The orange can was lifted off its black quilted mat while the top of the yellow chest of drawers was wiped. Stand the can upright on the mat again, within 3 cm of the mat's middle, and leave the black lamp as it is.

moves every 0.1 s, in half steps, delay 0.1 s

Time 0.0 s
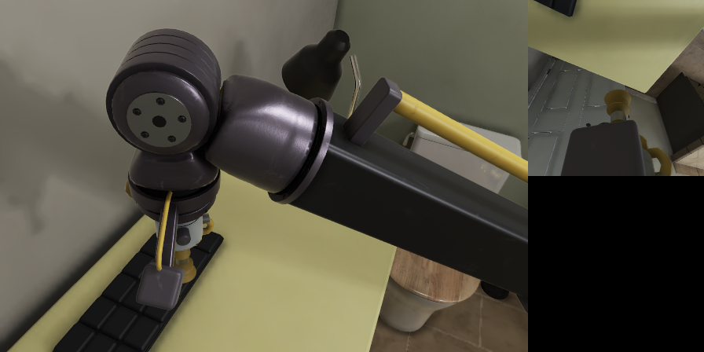C539 R487581313500600500596500529040e510544314

hold
R501500511
R504502529501498502500
R508504556503496501500
R511506580503494501500
R511506597504494500500
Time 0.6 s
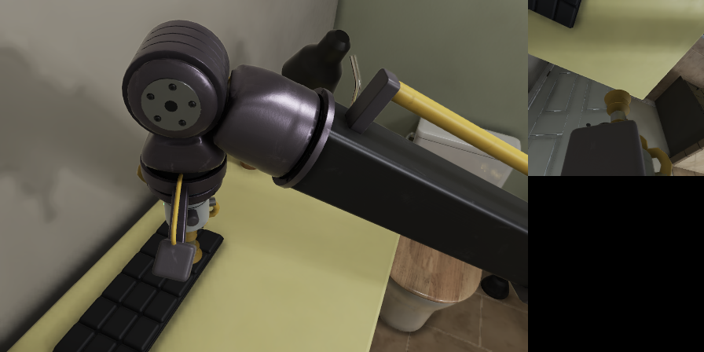C539 R489582323499600501595500531040e512544322

R512506608505492502500
R513506610505492502500
R515508609505492502500
R513508610506494499500
R513508610506494499500
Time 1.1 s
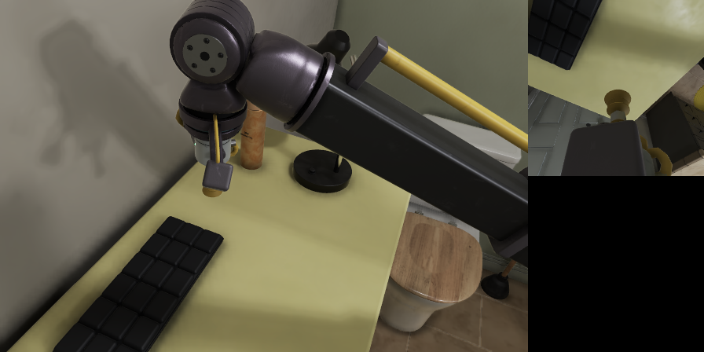C539 R492584355499600506593499538040e515546346

R515506609506492499500
R516506611506492499500
R516506611506492499500
R513506610504492500500
R514506607505492497500
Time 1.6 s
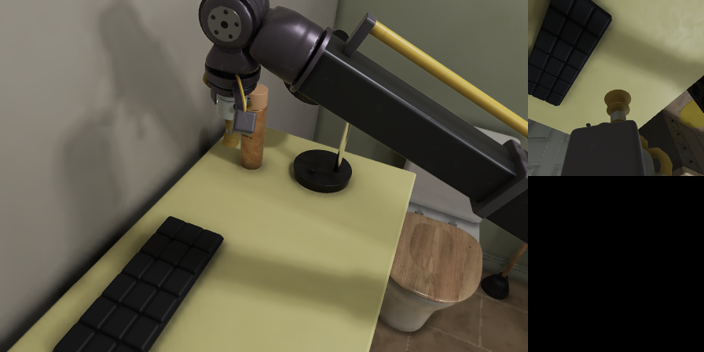C539 R496586381498599510590497544040e519548370

R515506609505492497500
R513508610505492497500
R515508609505492497500
R515508609505492497500
R516506611504492495500
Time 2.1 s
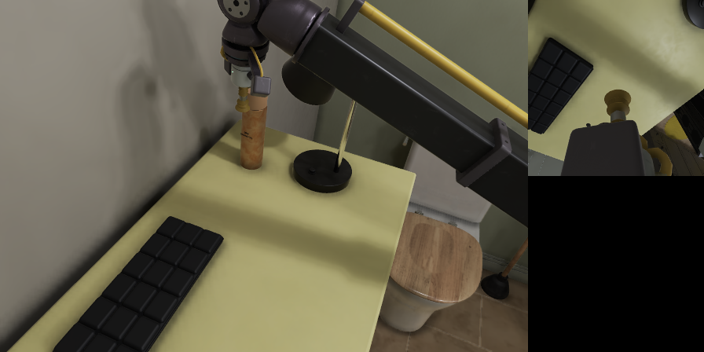C539 R499588409500599515586493550040e521550394

R516506611506492495500
R515506609506490495500
R513506601504492495500
R512506590503492496500
R510504569503494496500
